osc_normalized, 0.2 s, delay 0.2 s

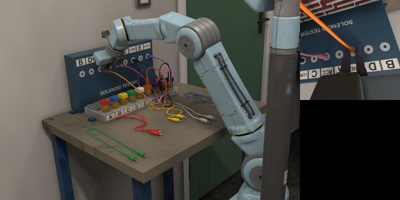R 698 52 160, 63 1 -78, -1 100 1, 11. Camera -374 836 504, 69 -64 -34, -70 -72 -5

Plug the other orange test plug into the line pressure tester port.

[0.040, 0.000, 0.002, -0.002, -0.011, 0.001, 1.00]
